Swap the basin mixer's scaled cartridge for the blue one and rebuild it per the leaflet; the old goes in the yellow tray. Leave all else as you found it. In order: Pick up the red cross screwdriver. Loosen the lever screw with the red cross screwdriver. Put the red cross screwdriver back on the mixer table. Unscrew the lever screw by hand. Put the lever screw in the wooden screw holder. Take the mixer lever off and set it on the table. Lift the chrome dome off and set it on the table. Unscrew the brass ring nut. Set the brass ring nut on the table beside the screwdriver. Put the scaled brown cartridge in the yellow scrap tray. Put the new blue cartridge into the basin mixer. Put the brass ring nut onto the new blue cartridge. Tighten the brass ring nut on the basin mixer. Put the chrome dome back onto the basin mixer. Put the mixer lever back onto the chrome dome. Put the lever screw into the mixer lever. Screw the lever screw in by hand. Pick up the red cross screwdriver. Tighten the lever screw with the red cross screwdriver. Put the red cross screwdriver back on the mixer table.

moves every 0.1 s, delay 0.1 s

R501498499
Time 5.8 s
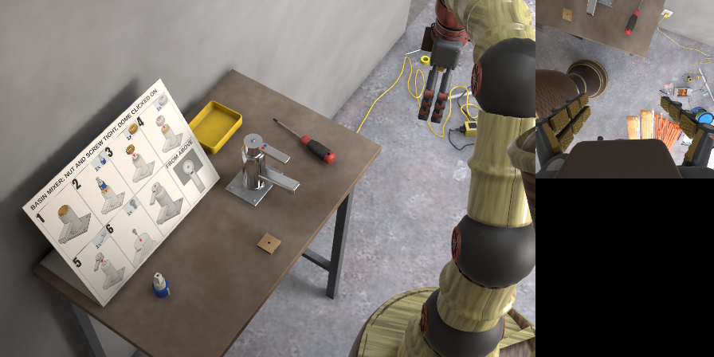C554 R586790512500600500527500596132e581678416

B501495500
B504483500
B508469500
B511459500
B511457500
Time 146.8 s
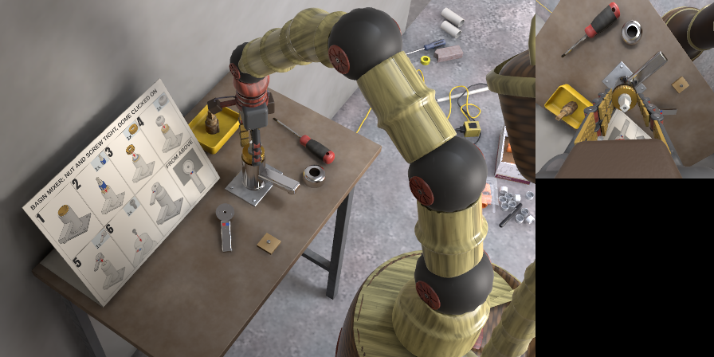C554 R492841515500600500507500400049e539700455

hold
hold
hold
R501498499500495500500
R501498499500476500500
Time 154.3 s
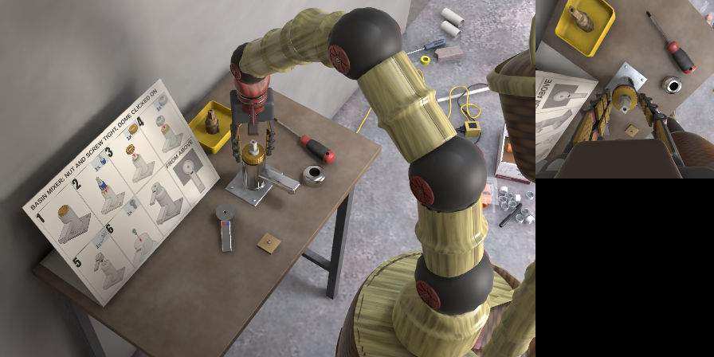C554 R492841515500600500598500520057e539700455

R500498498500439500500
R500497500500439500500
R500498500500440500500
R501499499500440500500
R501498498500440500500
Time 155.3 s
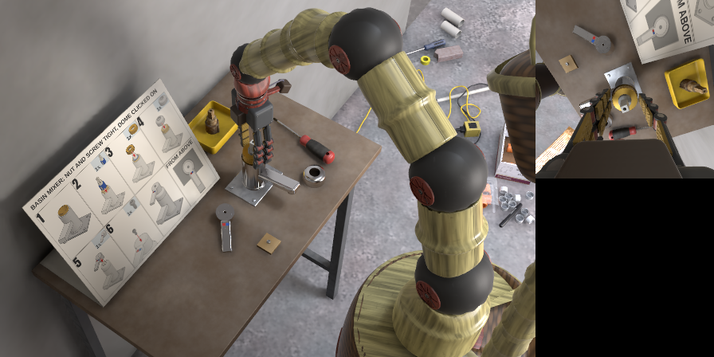C554 R492841515500600500434500575057e539700455

R501498498500440500482
R501498499500440500500
R501498498500444500500
R501498499500463500500
hold
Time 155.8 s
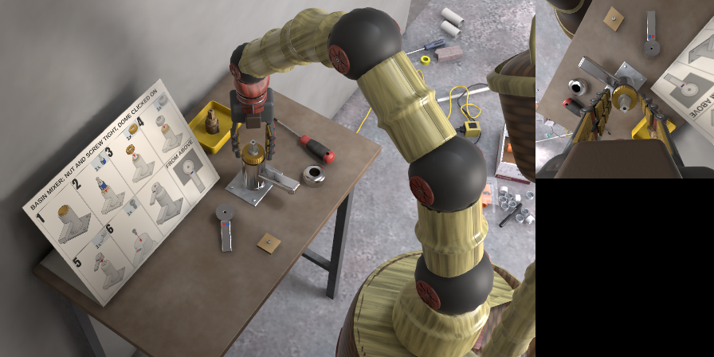C554 R492841515500600500401500483057e539700455

hold
R501499499501500501500
hold
R501499499500500500500
hold
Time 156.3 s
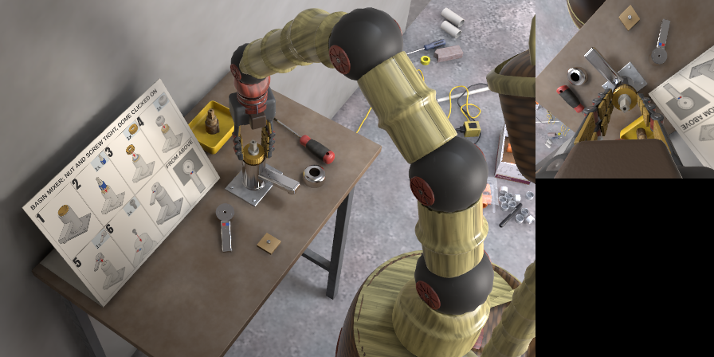C554 R492841515500600501405500469049e539699454

hold
R501499499500523500500
R501499499500547500500
R501499499500560500500
R501499499500560500500
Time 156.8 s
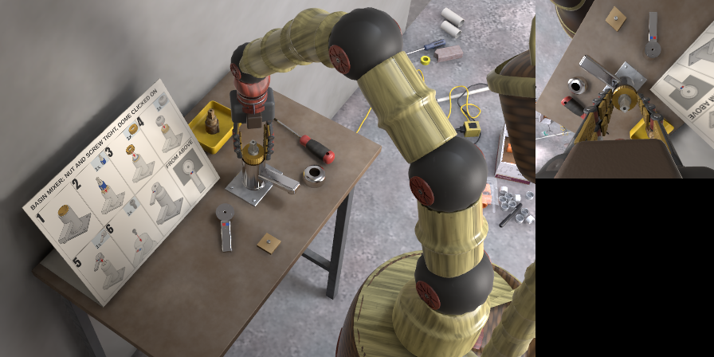C554 R492841515500600500400500499049e539700455

R501499499500560500500
R501499499500560500500
R501499499500560500500
R501498499500560500500
R501499499500560500500
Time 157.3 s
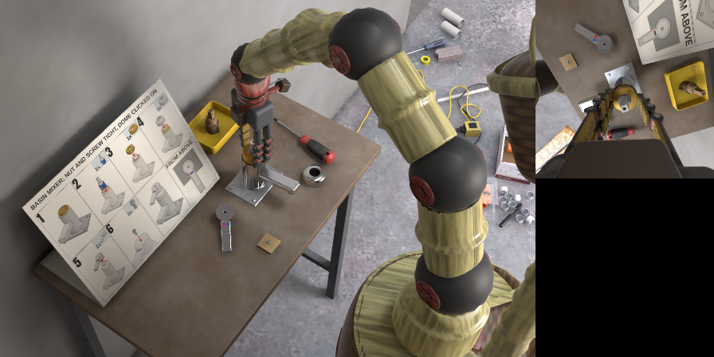C554 R492841515500600500448500586049e539700455

R501499499500560500500
R500499499500560500500
R500498499500561500500
R500498499500561500500
R501498499500560501500
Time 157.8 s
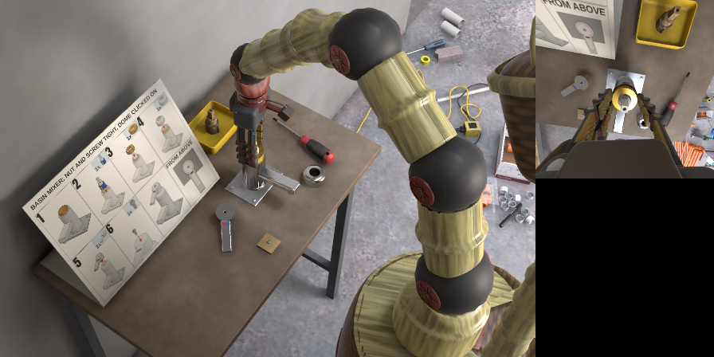C554 R492841515500600500548500588049e539700455

R501498499500560501500
R501498499500560501500
R501498499500561501500
R501498499500560501500
R501498499500560501500
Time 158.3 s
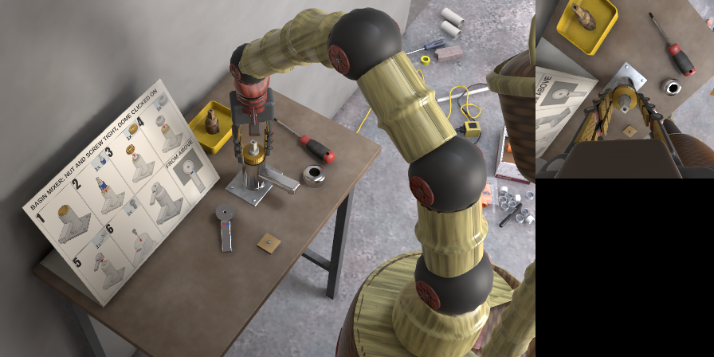C554 R492841515500600500600500503049e539700455

R501498499500560501500
R501498499500561500500
R501498499501561500500
R500498499501561500500
R501498499501558500500
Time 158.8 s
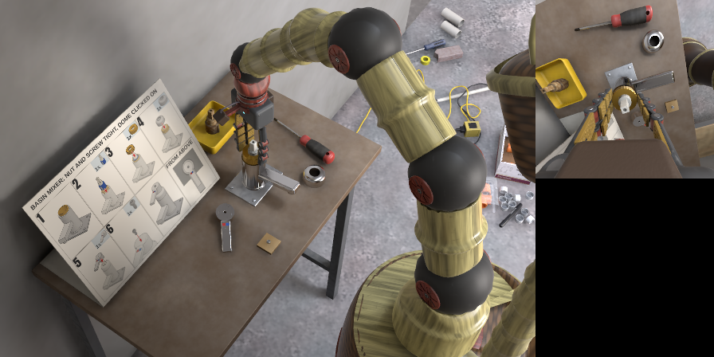C554 R492842515500600499554500416049e539700455

R502497499500539500500
R502498499501518501500
hold
hold
R502498499500510500500
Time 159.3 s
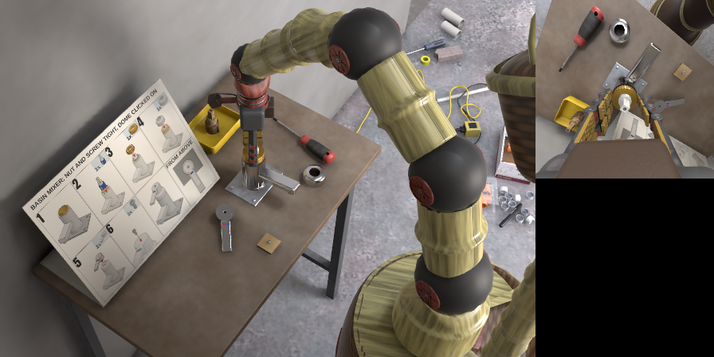C554 R492842515500600500502500400049e539700455

R502498499500519500500
R502498499500524500500
R501498499501523499500
R500498499500515499500
hold
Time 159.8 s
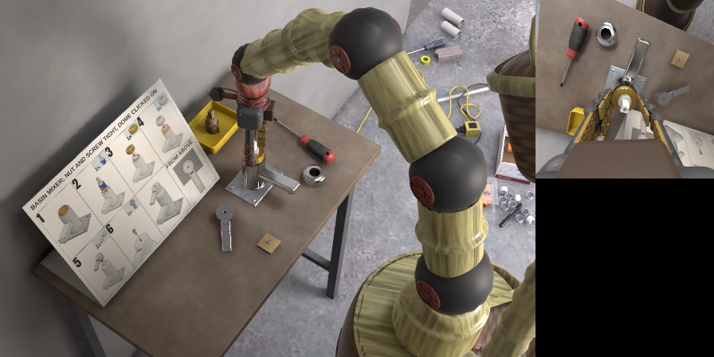C554 R492842515499600500476500403049e539700455

hold
R501498499501501500512
hold
hold
hold
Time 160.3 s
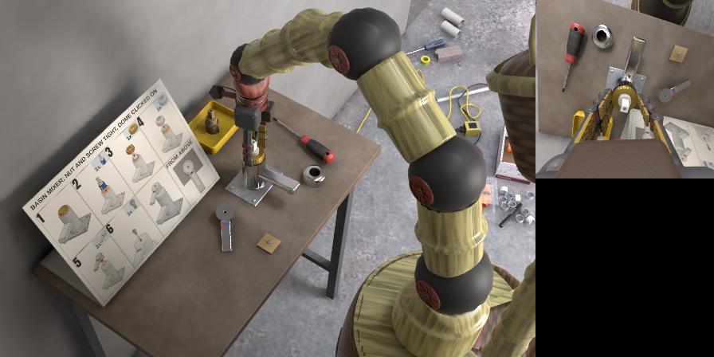C554 R492842515500600500470500404050e539700455

hold
hold
hold
hold
R501492499
R501484499
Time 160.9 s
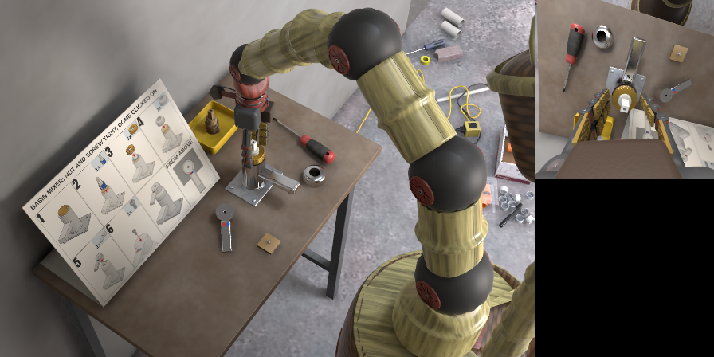C554 R492842515500600500470500405061e539700455

R501471499
R502463498500500500512
R505464499500499500500
R512471499499495500500
R526483500499484500500
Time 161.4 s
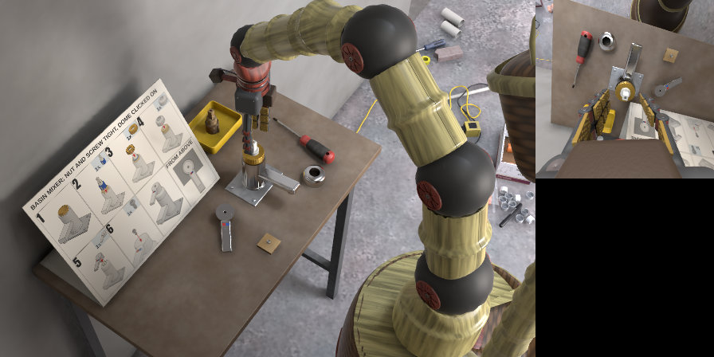C554 R493828515500600501471501404063e543694449

R539491502500471500500
R547500502500460500500
R547506501500453500500
R544515501500449499500
R540523501500448499500
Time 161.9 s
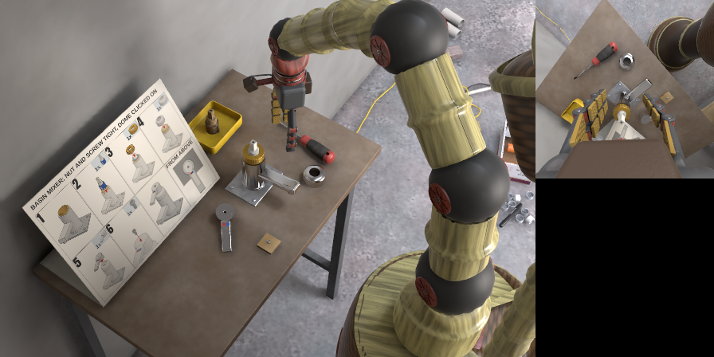C554 R513827517499600500530500405073e553689447

R533531501500448499500
R527536501501448499500
R520541499501449499500
R515542499501452500500
R509539499501462500500
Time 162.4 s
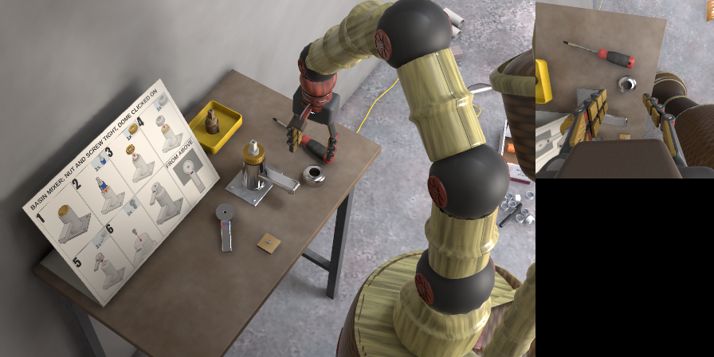C554 R527845518500600500593500464073e556695454

R505535499501473500500
R502525499501486500500
R501515499501494500500
R501505499
hold
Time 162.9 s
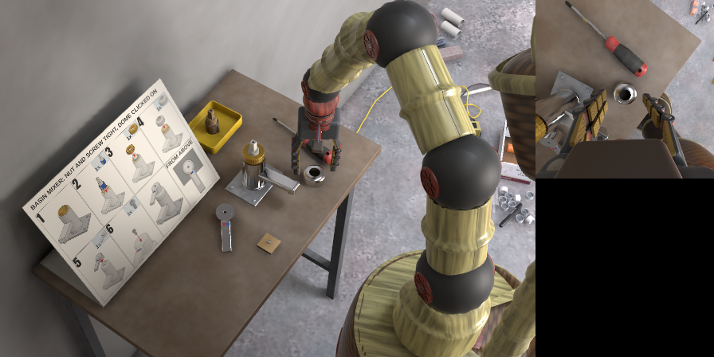C554 R528859518500600500600500497073e553703462

hold
R501503499
R501509500
R501516500
R501518500500500500471
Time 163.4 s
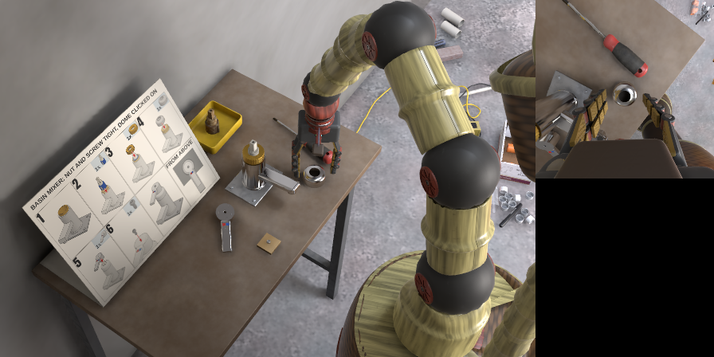C554 R529862518500600500600500497073e553705464

R501515499
R501509499
hold
hold
R500498499
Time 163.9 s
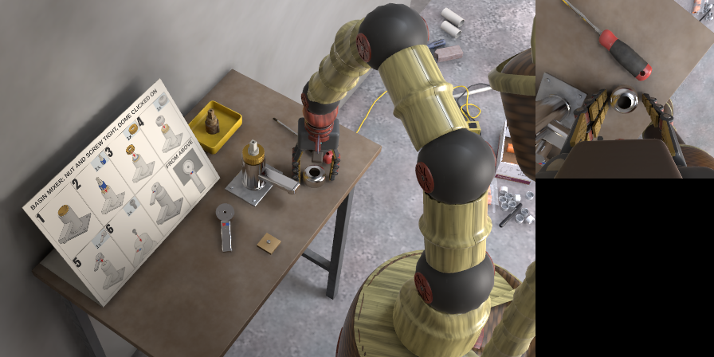C554 R529868518500600500600500497067e551709467

hold
hold
hold
R501499499
hold
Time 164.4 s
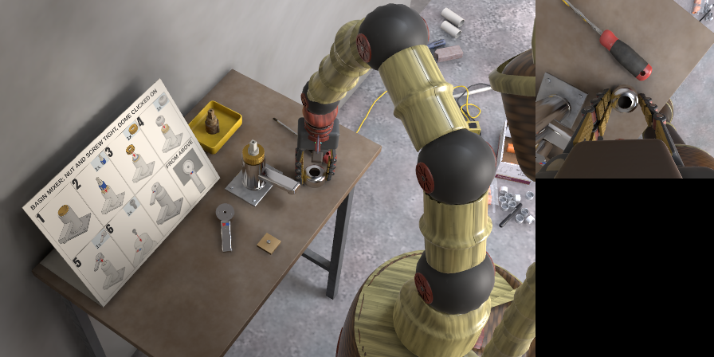C554 R529868518500600500600500497055e551709467

hold
R501492499
R501483499
R500468499500496500500
R498455498500491500500
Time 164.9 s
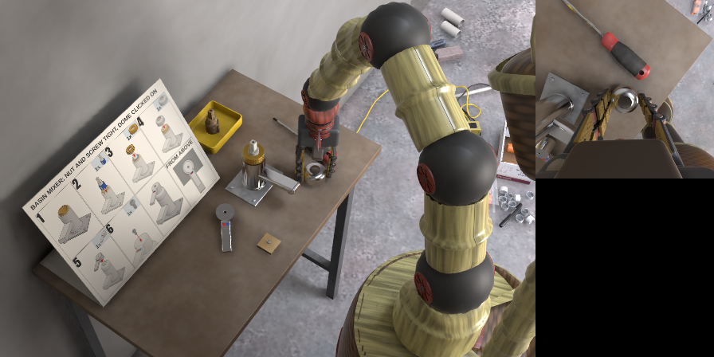C554 R529864518500600500600500497055e552707466

R494445498500482500500
R491441498499474500500
R484442498499469500500
R477445498499468500500
R467451497500468499500
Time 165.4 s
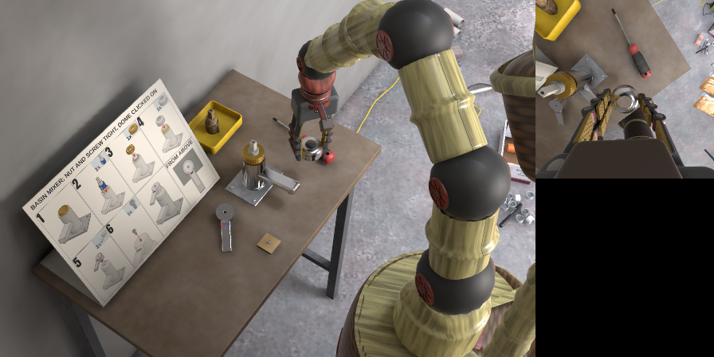C554 R524838517499600500594501535055e556694453

R458459497500468499500
R450471495500469500500
R446483495499471500500
R451495496499478501500
R461504497500486501500
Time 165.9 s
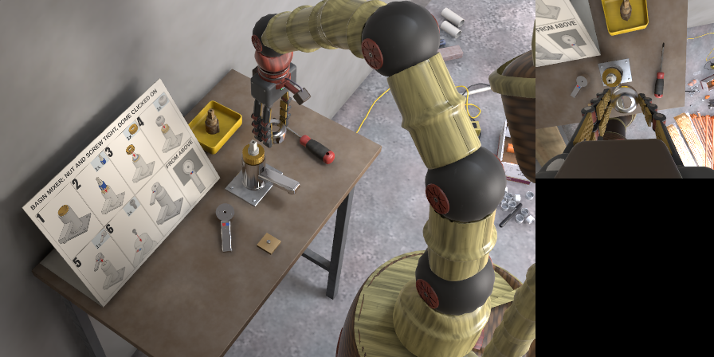C554 R501823516501600500564499577055e549689447

R477508497
R490508497500498501500
R498505498
R501501499
hold
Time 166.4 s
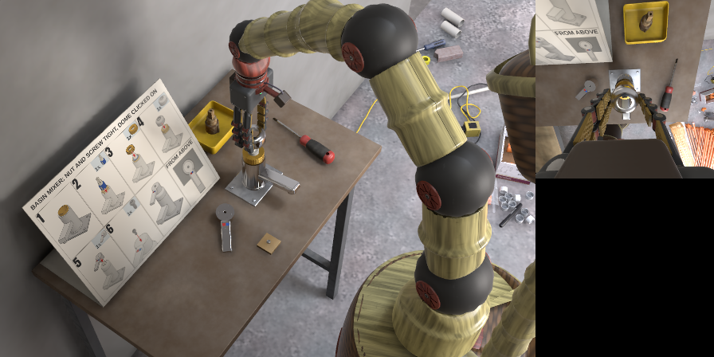C554 R492827515500600500557500582055e543693449

hold
hold
R502502498501500501500
R503506498
R504513498503500504500
R503517498504500505500
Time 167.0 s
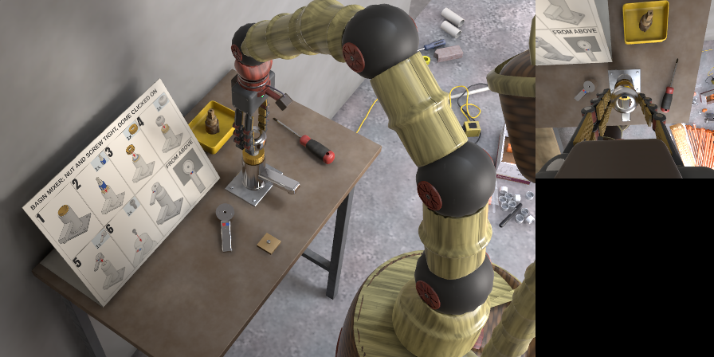C554 R493829515499600500557500582055e543693449

R502519498504500506500
R501515499503500504500
R501511499502500502500
R500507499
R499503497
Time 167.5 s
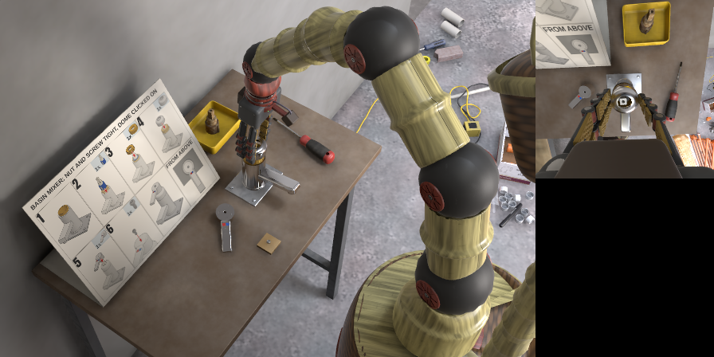C554 R493837515492600505557500582055e544695450

R499501497
R499501498
R499499500
R499498501499499499500
R499497501498500497500
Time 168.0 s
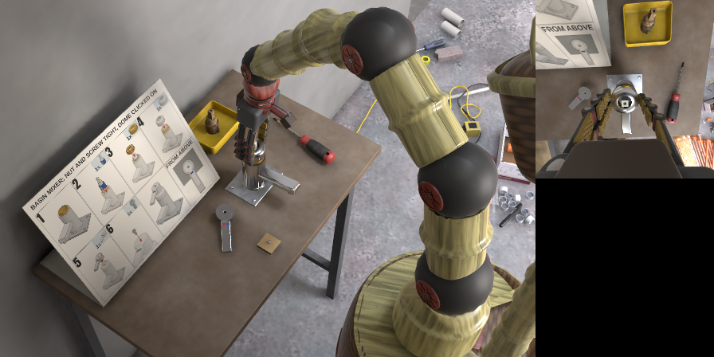C554 R492838515492600505557500582055e543696451

R499498501497500496500
R499498500498500496500
R500498500498500497500
R501498499499500498500
hold
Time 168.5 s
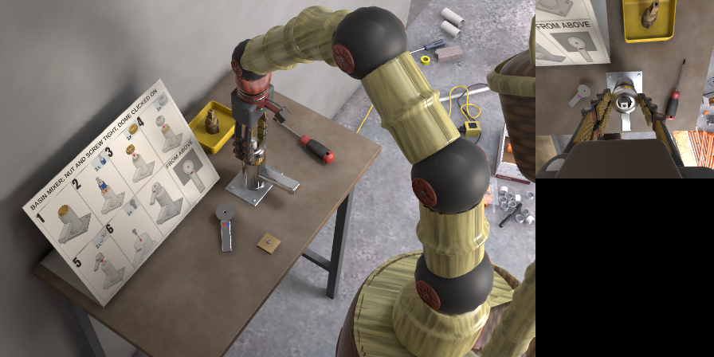C554 R492838516499600500557500582055e540698453

hold
hold
R501502498
R500506498
R500510499
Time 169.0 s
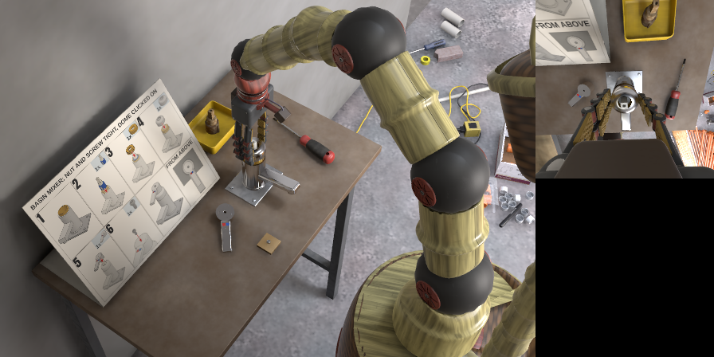C554 R492839515500600500557500582055e540698454

R500509499
R501509499
R501509499
R501509499
hold
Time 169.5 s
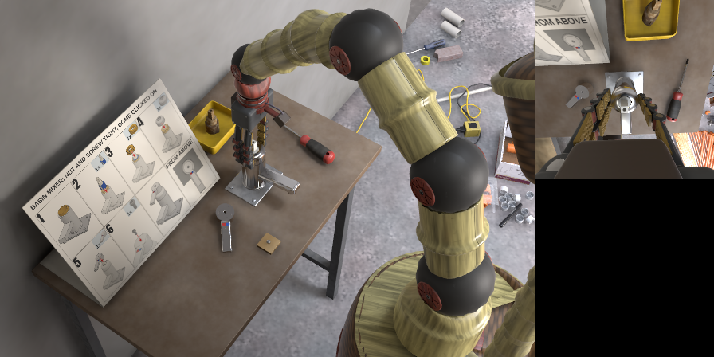C554 R492842515499600500557500582055e539700455

hold
R501505499
R501502499
R501499499
R501496499
hold
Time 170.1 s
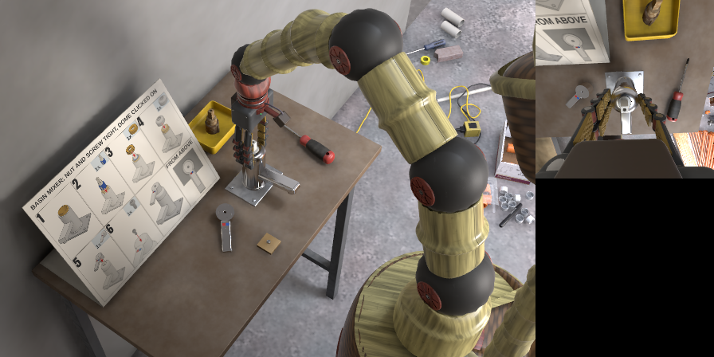C554 R492842515500600500557500582055e539700455

hold
hold
R501497499
R501498499500500500512
hold
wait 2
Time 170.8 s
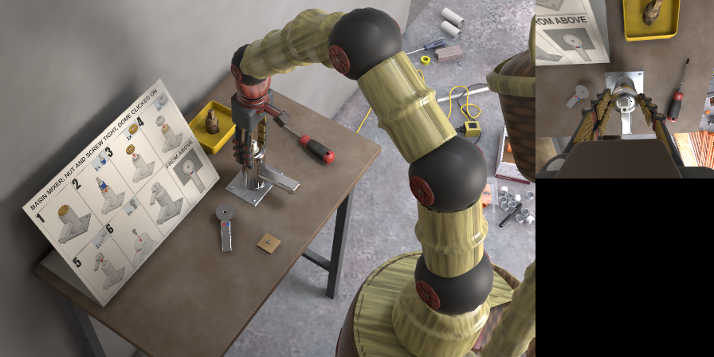C554 R492842515500600500557500582055e539700455

hold
hold
hold
hold
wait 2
R501492499
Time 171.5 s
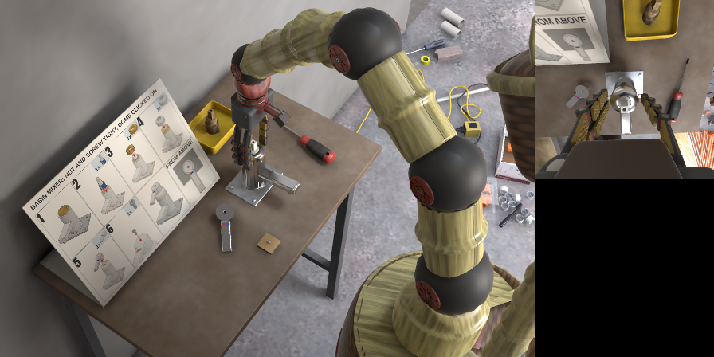C554 R492842515500600500557500582067e539700455

R501484499
R500471499
R501464497500500500473
R499464495
R497471490500501499500
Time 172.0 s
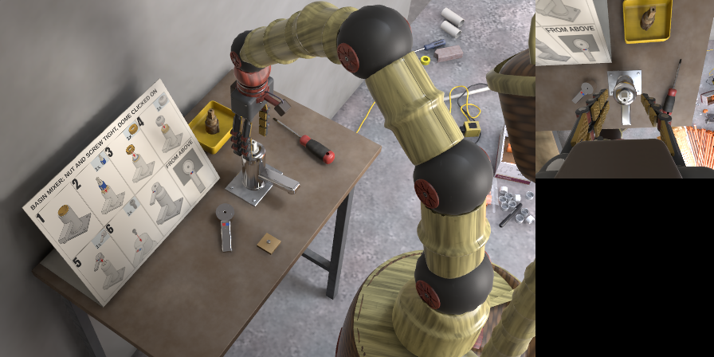C554 R492831515499600500557500582067e542695451

R491481476501506499500
R486489463503512500500
R483498453505519501500
R482503450506523502500
R482512452506525503500
